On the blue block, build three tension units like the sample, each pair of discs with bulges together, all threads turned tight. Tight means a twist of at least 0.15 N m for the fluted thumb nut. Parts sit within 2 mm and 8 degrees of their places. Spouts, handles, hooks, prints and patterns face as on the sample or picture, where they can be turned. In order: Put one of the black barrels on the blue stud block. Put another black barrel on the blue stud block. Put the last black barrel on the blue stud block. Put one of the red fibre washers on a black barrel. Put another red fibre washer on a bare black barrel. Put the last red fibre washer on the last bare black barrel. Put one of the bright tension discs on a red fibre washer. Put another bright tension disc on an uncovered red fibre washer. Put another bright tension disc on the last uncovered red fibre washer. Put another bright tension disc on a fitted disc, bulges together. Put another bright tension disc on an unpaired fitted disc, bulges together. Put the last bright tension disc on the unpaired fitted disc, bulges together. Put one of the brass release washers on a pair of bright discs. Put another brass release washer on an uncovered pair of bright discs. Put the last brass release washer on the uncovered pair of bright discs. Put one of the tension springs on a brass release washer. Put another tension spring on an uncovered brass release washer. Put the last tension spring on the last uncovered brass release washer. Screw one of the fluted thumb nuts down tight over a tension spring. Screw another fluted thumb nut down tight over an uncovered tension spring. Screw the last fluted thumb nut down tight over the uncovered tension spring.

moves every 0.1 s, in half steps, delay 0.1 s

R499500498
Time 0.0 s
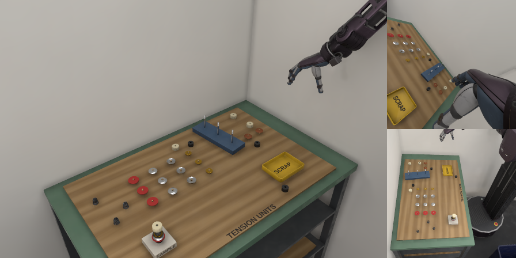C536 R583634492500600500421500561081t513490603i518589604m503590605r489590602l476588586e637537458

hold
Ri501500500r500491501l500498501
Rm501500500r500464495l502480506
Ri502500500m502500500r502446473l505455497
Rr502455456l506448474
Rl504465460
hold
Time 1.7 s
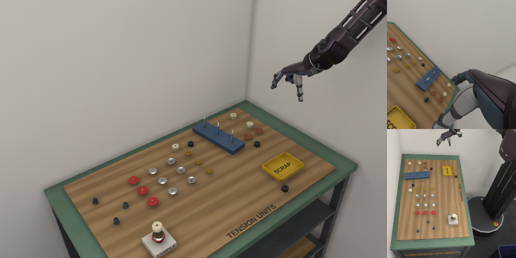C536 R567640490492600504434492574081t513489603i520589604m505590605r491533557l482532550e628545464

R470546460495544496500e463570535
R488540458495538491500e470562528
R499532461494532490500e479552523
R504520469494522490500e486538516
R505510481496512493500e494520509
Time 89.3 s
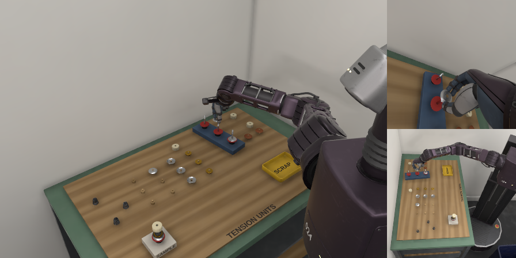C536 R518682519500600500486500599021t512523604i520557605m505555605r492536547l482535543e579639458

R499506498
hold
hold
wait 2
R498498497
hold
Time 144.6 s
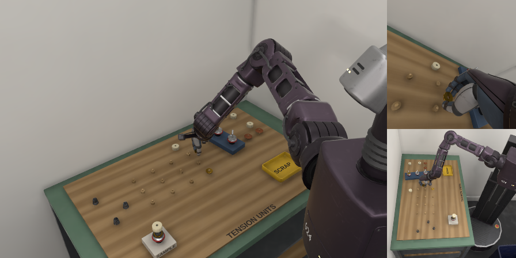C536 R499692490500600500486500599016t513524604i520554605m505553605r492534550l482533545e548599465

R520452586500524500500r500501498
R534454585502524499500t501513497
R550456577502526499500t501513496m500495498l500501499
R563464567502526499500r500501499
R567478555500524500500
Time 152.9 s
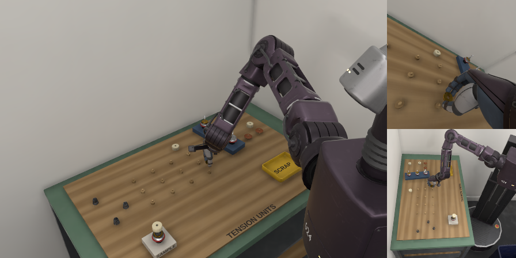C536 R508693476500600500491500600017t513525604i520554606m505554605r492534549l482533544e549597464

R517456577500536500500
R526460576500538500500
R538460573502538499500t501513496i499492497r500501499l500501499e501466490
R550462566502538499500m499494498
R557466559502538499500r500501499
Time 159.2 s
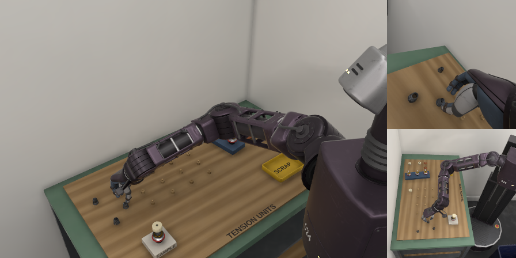C536 R443694435500600500425500566025t513521605i519558605m505558605r492534555l482533550e520638450

hold
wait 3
R503498501
hold
hold
hold
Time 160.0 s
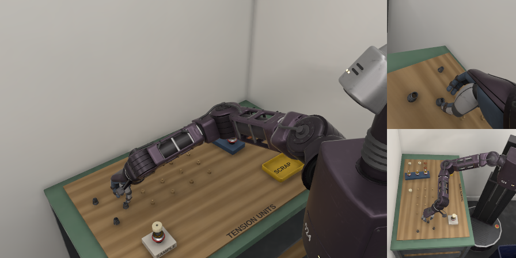C536 R443694435500600500425500566025t513521605i519558605m505558605r492534555l482533550e521638450

R503508498
R503518498
R502526496
R501528497
R501524497
R502518499t500506500i500497501m500494500
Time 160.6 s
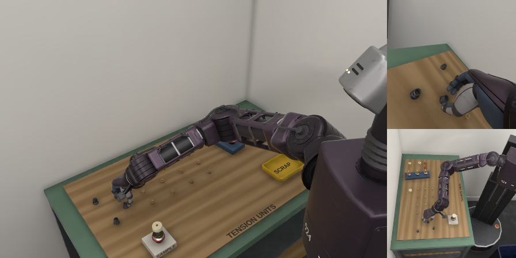C536 R443699435500600500425500566025t513521605i519558605m505558605r492534555l482533550e521640449

R501510497
R502506499i500496500
Rt500505500i500494500m500494500
R502502499t500505500i500494500m500494500
Rt500505500i500495500m500494500
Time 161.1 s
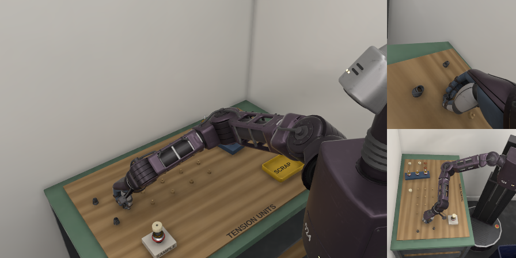C536 R443702435500600500425500566014t513526605i520553605m505552606r492534555l482533550e521641449

Rt500503499i500498499m500498499
Rt501508497i500497498m500498498r500500499l500500499
Rt501513495i499495498m500496497r500500497l500500498
Rt501512496
Rm500495498l501500498
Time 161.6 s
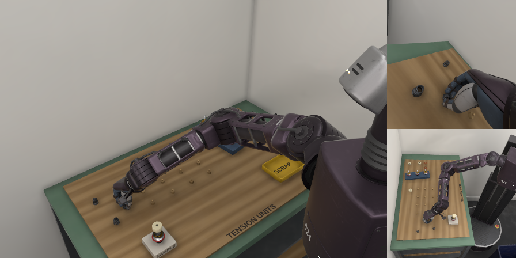C536 R443702435500600500425500566010t513528604i520551605m505549605r492534554l482533549e521641449

Ri499493498r500500498l501500498
R502488499500502500500r500500498
R504472500500508500500
R516458511500518500500i499494498r500500498l500500498
R540452527500524500500t500507498i499496498m500496498r500500498
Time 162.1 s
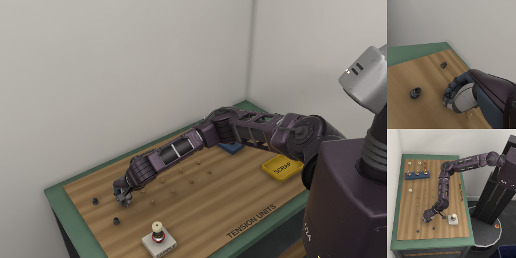C536 R443699435500600500427500568009t513529604i520551605m505549605r492534551l483533546e521640449

R563456548500528500500l500500498
R581468563500532500500t500508498i499495499r500501498l500501499
R590478569500534500500t501510497m499495498l500501499
R591482571500536500500t501511497i499494499l500501499
R591482571501536497500r499501499
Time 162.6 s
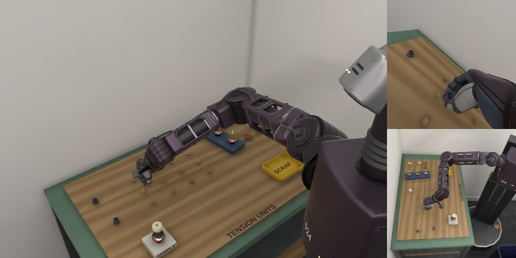C536 R461691450499600500448500585009t513528604i520551606m505549605r492534548l482534544e531630458

R591482571501536497500l500501499
R591482571499534498500
R591482571500534500500
R591482571500534500500
R591482571502536499500t500509497m500496498r500501499e544430503
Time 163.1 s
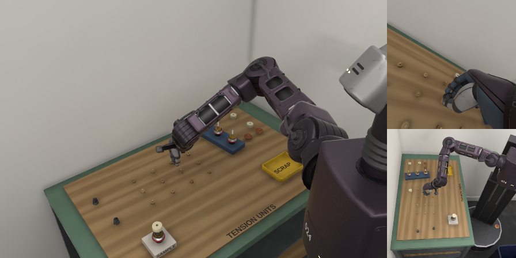C536 R486686470499600500479500598009t513529604i520551606m505549605r491535547l482535543e547607465

R589482572501536497500t500507498i499495498m500496499
R589482572499534498500r500501500
R591482571499534498500
R591482571500534500500i499496499r500500501l500500501
R589482572502536499500
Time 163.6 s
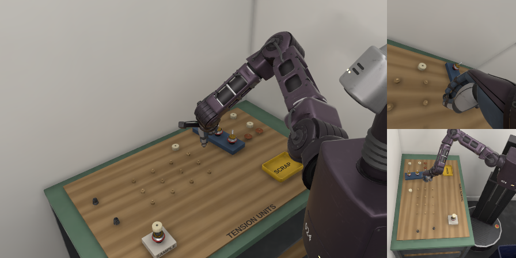C536 R507682487499600499507501600009t513528605i520551605m505549606r491536547l482535543e556595464

R589482572502536499500
R586486567501534497500
R576492559500530500500
R555502544500528500500
R532512525502524499500
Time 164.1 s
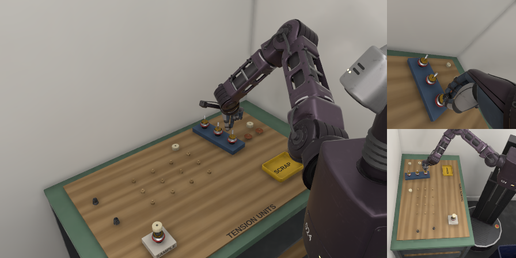C536 R528679504499600500535501594009t513528605i520551606m505549606r491536548l482535544e562586462

R514516510501516497500
R506510501
hold
hold
hold
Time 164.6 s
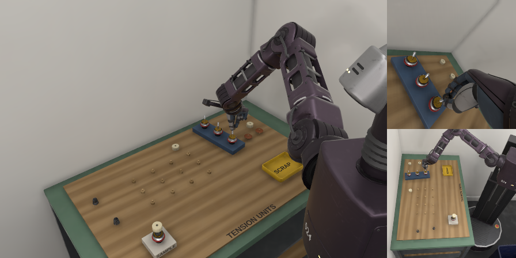C536 R531682507500600500544500590009t513528605i520551606m505549606r491536548l482535544e561588463

hold
hold
R496500498
hold
R496500498
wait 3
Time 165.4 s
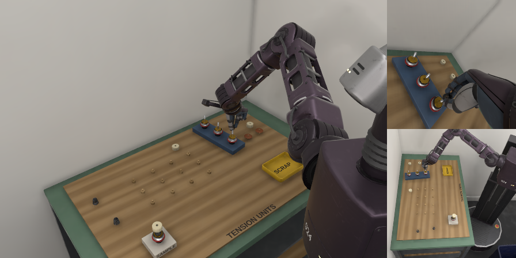C536 R530682507500600500544500590009t513528605i520551606m505549606r491536548l482535544e561588463

Rt500510497i498494498m500495498
R501502494l500500499
R501504494r500500499
R501508497
R499510498
R499510498
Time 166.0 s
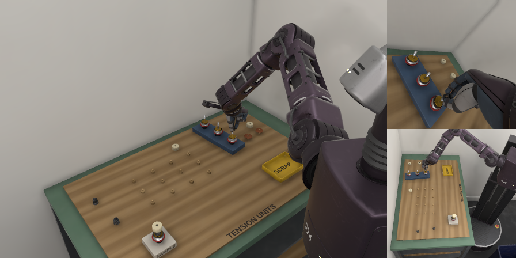C536 R530683507500600500544500590009t513528605i519551606m505549606r491536547l481535543e560589463

R498508497
hold
R501500497
hold
hold
R499512498t499510497r500501500
